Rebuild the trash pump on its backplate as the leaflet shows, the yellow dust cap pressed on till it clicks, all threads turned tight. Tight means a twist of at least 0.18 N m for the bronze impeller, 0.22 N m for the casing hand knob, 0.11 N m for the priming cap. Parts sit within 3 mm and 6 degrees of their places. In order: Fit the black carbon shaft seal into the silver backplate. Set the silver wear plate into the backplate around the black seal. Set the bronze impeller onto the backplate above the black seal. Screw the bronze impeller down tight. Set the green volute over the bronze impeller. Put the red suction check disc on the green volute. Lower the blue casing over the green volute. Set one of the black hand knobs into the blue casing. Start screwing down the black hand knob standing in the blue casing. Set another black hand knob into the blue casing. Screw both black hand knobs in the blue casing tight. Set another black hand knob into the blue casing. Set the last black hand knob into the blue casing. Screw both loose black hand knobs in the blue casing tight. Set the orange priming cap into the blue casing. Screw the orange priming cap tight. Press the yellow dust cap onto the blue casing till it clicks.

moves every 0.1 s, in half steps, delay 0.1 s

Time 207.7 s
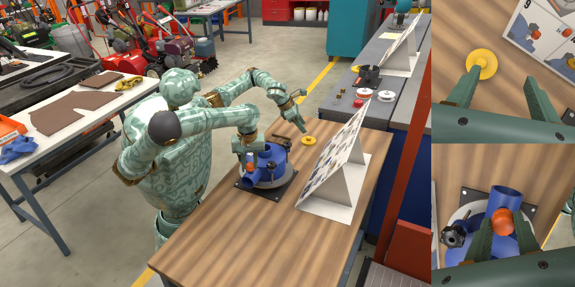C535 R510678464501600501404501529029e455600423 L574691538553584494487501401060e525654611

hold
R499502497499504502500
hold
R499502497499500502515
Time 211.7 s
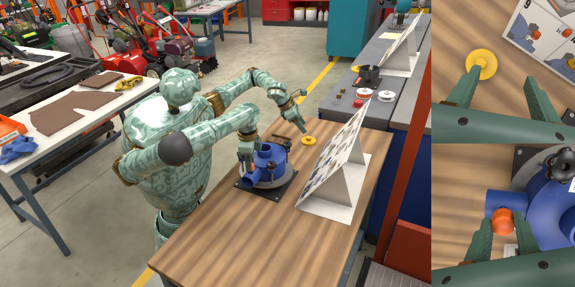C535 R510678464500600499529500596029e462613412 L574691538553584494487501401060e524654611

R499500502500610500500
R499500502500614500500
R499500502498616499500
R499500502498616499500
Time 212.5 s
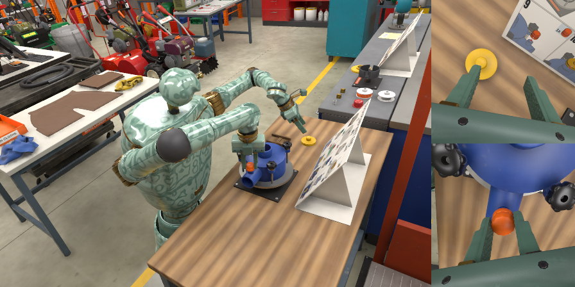C535 R510678464500600500594500467029e461611414 L574691538553584494487501401060e525654611

R501500503498614499500
R502500501498616499500
R502500501498616499500
R502500501498616499500
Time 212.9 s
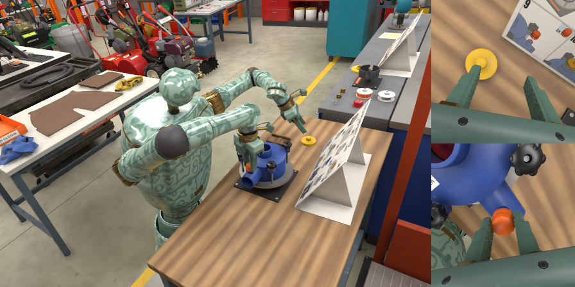C535 R510678464500600500540500408029e460609415 L574691538553584494487501401060e524654611

R502500501498614499500e494484513
R502500501498614499500
R500500500496616498500
R500500500496616500500
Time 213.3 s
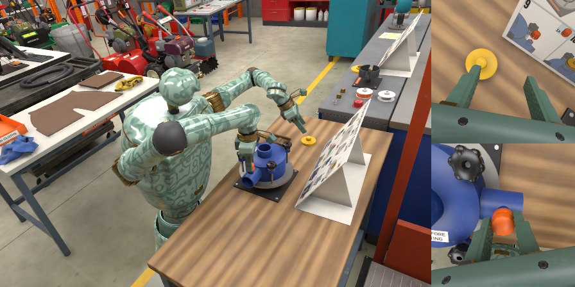C535 R510678464500600501459501409029e458606417 L574691538553584494487501401060e524654611

R500500500497614501500
R500500500497614501500
R500500500497616501500
R500500500497616501500e491480522
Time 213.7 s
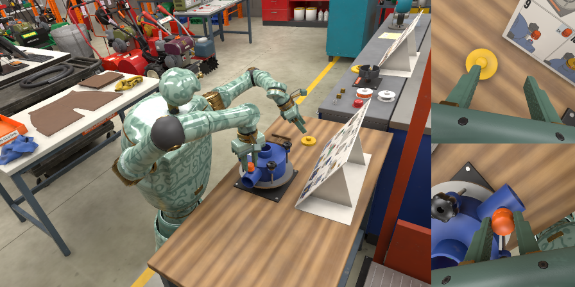C535 R510678464501600500405501468029e457604419 L574691538553584494487501401060e524654611

R498500499497616501500
R498500499497608501500
R498500499499570502500
hold
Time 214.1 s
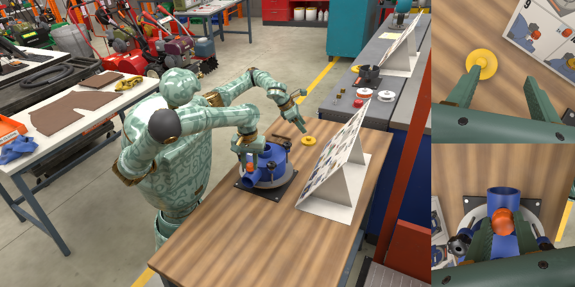C535 R510678464501600500410500544029e456600423 L574691538553584494487501401060e525654611

hold
hold
R498498499499500502515
hold
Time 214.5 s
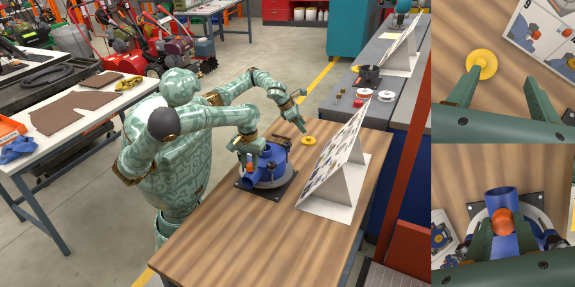C535 R510678464500600500413500548040e456600423 L574691538553584494487501401060e524654611

hold
R500500500500500500500
R499500502500476500500
R499500502500432500500
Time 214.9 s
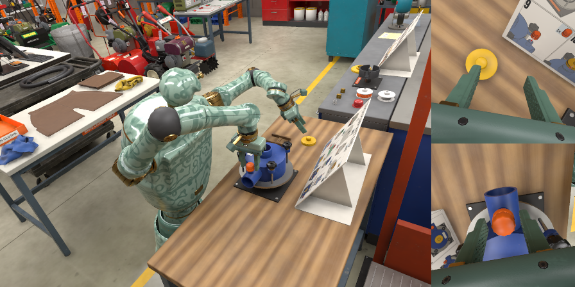C535 R510678464500600500410500543044e456600423 L574691538553584494487501401060e524654611

R500500500500398500500
R500500500500388500500
R500498500502386501500
R500498500502386501500
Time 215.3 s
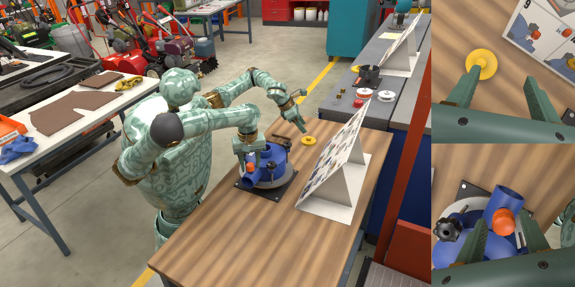C535 R511678464500600500405500469044e458604419 L574691538553584494487501401060e524654611

R500500500500386500500
R499500502500388500500
R499500502500388500500e504508493
R500498500502386501500
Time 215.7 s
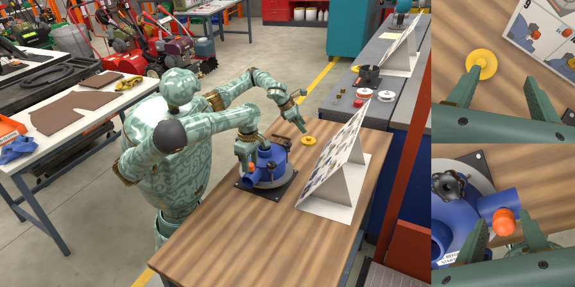C535 R511678464500600499457500410044e459607417 L574691538553584494487501401060e524654611

R499498502502386501500
R499500502500386500500
R499500502500386500500
R499498502500386500500
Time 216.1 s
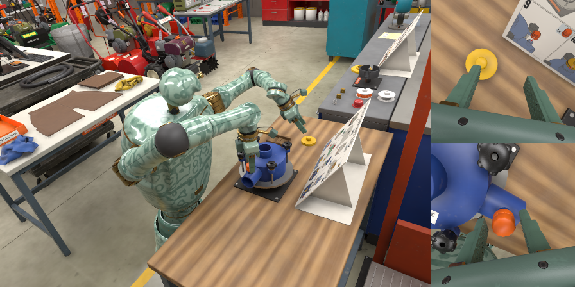C535 R511678465500600499537499407044e460609415 L574691538553584494487501401060e524654611

R497500501502388501500
R498500499502388501500
R498498499502386501500
R497498501500386500500
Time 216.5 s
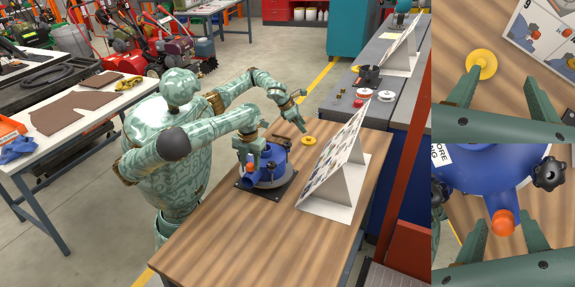C535 R511678465500600500593500463044e461611413 L574691538553584494487501401060e524654611

R497500501500386500500
R497500501500386500500e500500500
R500500500500388500500
R500498500500388500500
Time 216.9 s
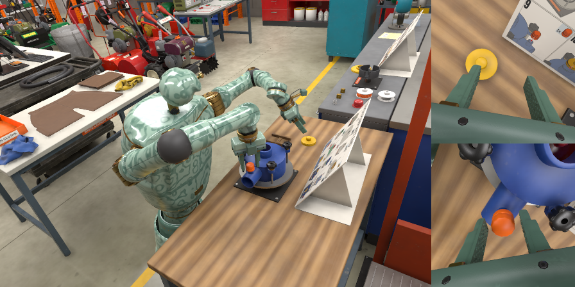C535 R510678465501600500590500543044e461612413 L574691538553584494487501401060e524654611

R498498499502386501500
R498500499501386503500
R498500499499406502500
R499498502500442500500
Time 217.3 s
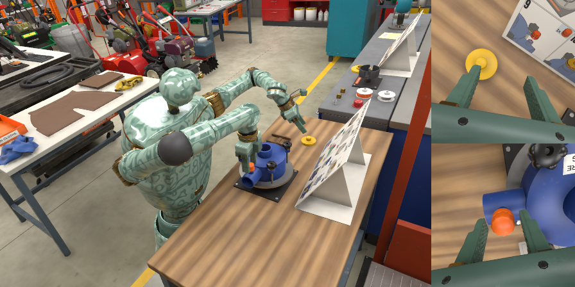C535 R510678464500600500535500594044e462613412 L574691538553584494487501401060e524654611

R497498501500474500460
R498500499500492500460
R500500500500498500461
hold
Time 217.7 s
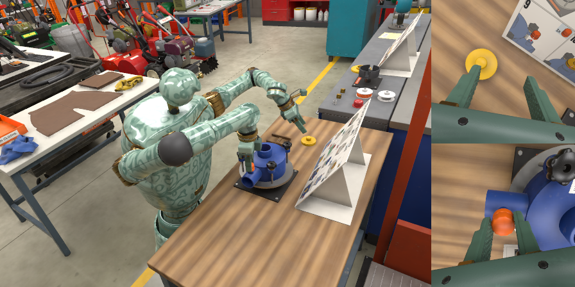C535 R510678464500600500524500597029e462614412 L574691538553584494487501401060e524654611

R499500502500526500500
R499500502500570500500
R501500503499602497500
R501500503499614497500
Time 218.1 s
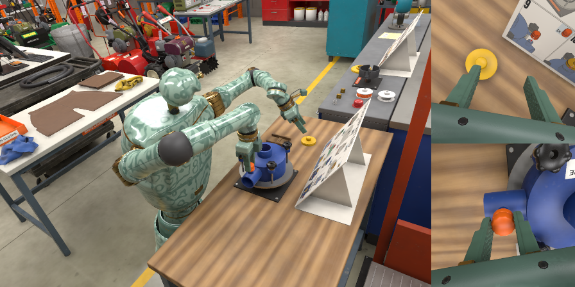C535 R510678464500600500561500579029e462613412 L574691538553584494487501401060e524654611

R501500503498616499500e496490507
R501500503500616500500
R501500503500614500500
R502500501498614499500
